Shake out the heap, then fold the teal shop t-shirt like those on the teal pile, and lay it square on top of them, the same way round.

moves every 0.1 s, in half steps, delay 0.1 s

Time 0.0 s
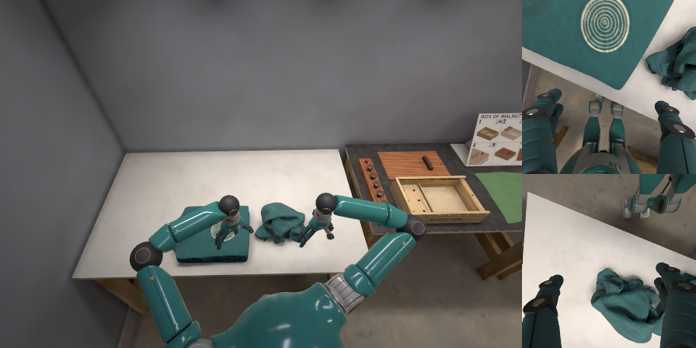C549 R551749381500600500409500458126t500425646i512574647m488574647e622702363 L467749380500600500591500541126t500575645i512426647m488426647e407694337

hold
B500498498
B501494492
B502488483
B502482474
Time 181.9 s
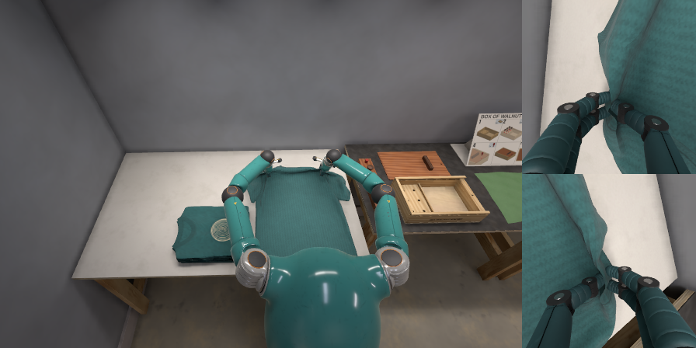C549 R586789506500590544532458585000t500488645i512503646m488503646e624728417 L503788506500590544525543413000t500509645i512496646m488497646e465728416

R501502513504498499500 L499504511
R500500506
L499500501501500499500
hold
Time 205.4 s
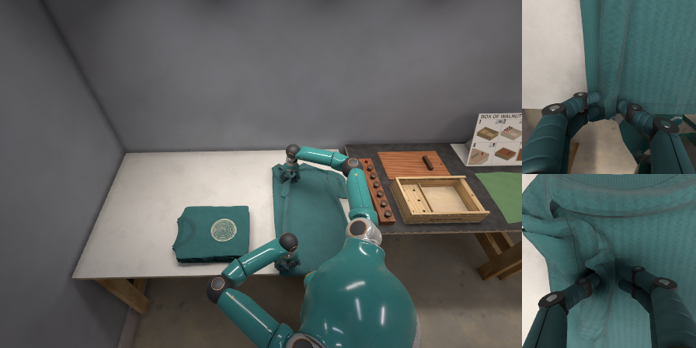C549 R539794491504600502600496501033t500474646i512524647m488524647e597722450 L523793367504600500600496501031t500525645i512477646m488477647e459733324

R506500500497500497500m500499500 L506500500499500496500t500498500i500501500m500501500
R506500500499500496500 L506500500499500496500i500502500
Rt500501500 Lt500499500
hold
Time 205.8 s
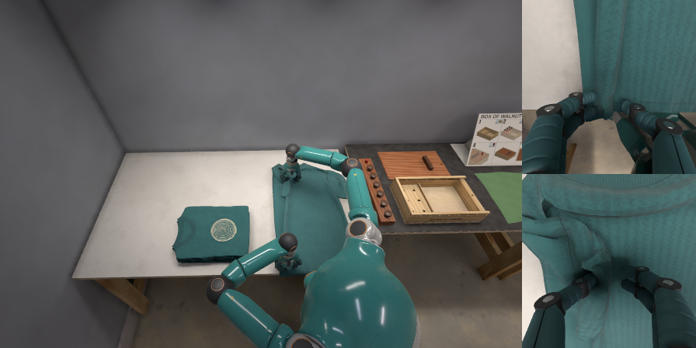C549 R540794491507600500600493501033t500474646i512524647m488524647e597723450 L524793367507600500600493501031t500524646i512476646m488477646e459734324

hold
R500500500
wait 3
R506500500 L506500500
R511500501499500499500 L511500501500500497500
R520500501499500496500 L517500501
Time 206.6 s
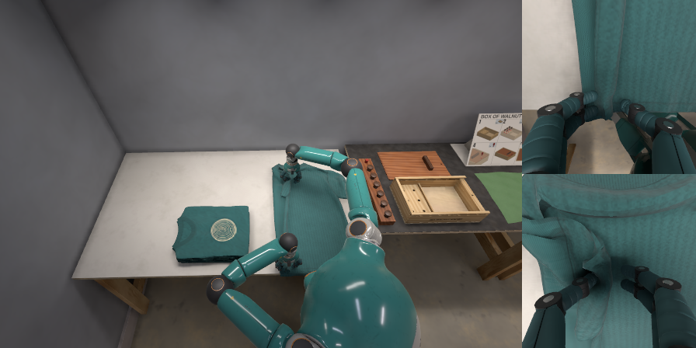C549 R541793491507600500600493501033t500475646i512524647m488524647e597722450 L526793367508600500600492501030t500524646i512477646m488477646e459734324

R525500501500500494500 L520500501500500494500
R528500501500500494500 L521498500500500494500
R527500500 L521498500500500494500
R526500498500500494500 L523500501
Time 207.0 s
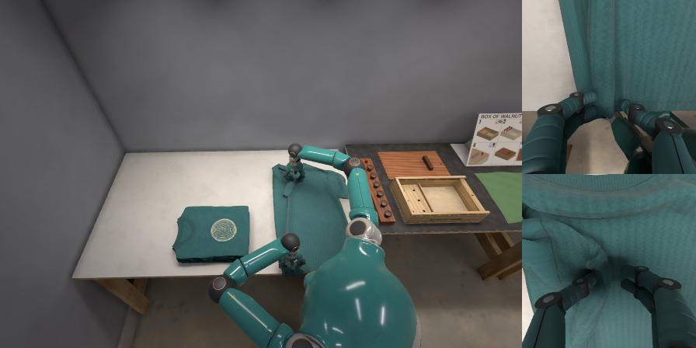C549 R547793491511599500599489501033t500475646i512524647m488524647e600721450 L530792367511599500599489501030t500524646i512477646m488477646e461736326

R527498500 L523500501500500494500
R520500501500500497500 L516500499
R511500501500500497500 L510500499
R506500500
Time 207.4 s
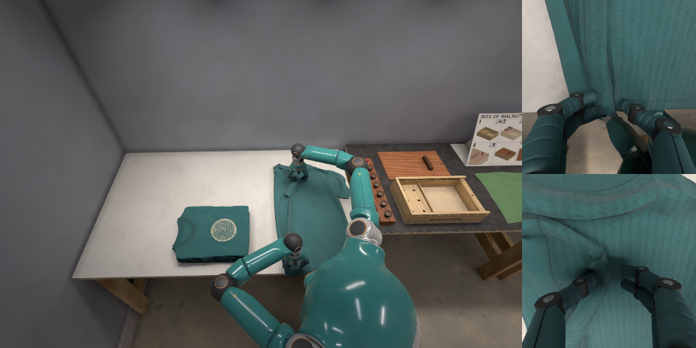C549 R551793491514599500599486501033t500475646i512524647m488524647e603720449 L534792367514599500599486501030t500524646i512477646m488477646e462737327

hold
Rt500501500
Li500501500
hold
hold
hold
hold
Rt500500499
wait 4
Rt500500501 Li500500501
L500498500
R497498500 L499494501
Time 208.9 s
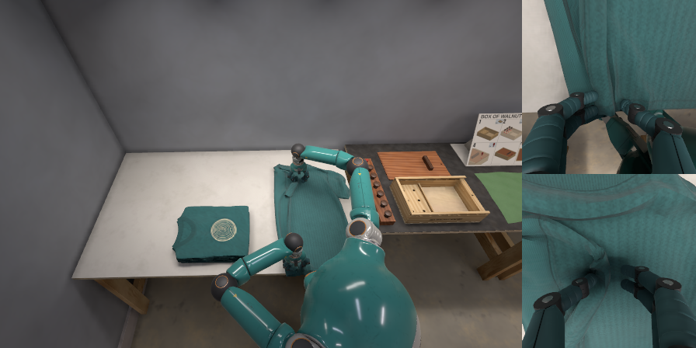C549 R551793491514599500599486501033t500475645i512524647m488524647e603720449 L534792367514599500599486501030t500524646i512477647m488477646e462737327

R492498500 L496490501i500501500
R486496499 L491486502
R483492499 L489482502i500500499
R480486499503500503500 L486486502500500497500
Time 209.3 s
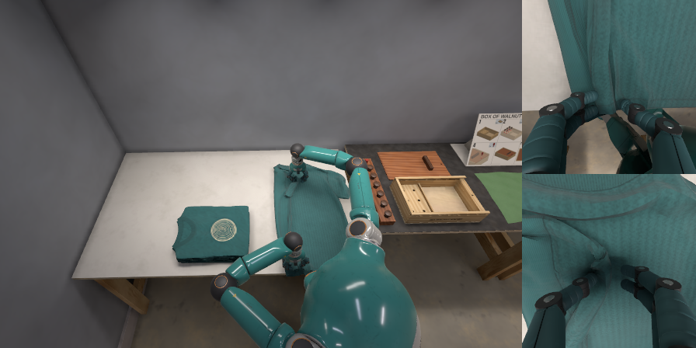C549 R549792491514599500599486501032t500475646i512524647m488524647e601720449 L532790367514599500599486501030t500524646i512477647m488477646e461735326

R482480498504500504500 L484494503
R485476498505500506500 L486500505500500497500
R487474498505500506500 L488500505
R492474497505500506500 L490500504500500497500
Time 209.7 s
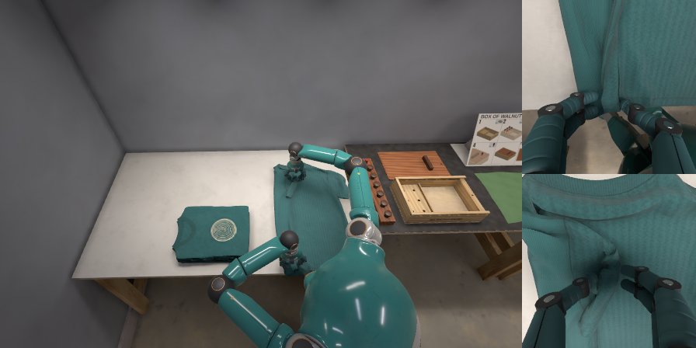C549 R545788491511599504599489501032t500475646i512524647m488524647e601719449 L529789368516599500599484501030t500524646i512477646m488477646e459735324

R494472497504500504500 L491500502
R496474498506498503500 L494500503499500499500
R496478498 L494500503
R499484499503500503500
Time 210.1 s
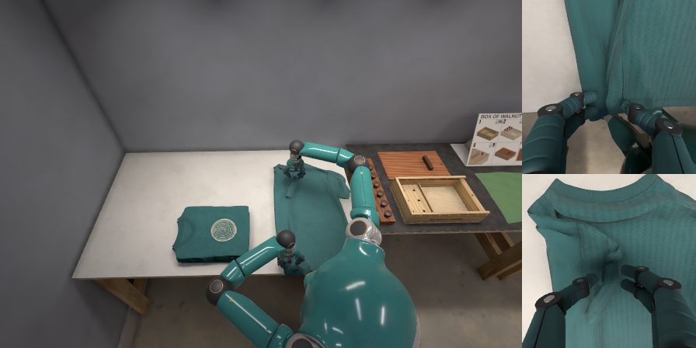C549 R544782490508599508600492501032t500475646i512524647m488524647e603716449 L528789369517599500599483501030t500524646i512477646m488477646e459735323

R501490499 L497500503501500499500
R501496499
hold
hold
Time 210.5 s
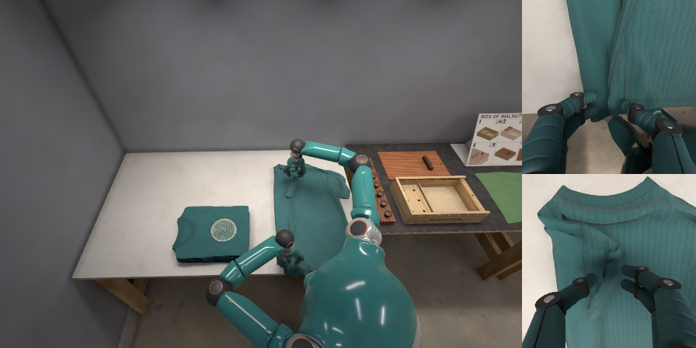C549 R544781490507599508600493501032t500475646i512524647m488524647e604715449 L527789369518598500598482501030t500524646i512477646m488477646e458735323

hold
L500504500t500496500i500504500m500504500
L500506500t500495500i500505500
L500510500t500495500m500504500
L500512500t500495500i500505500m500504500
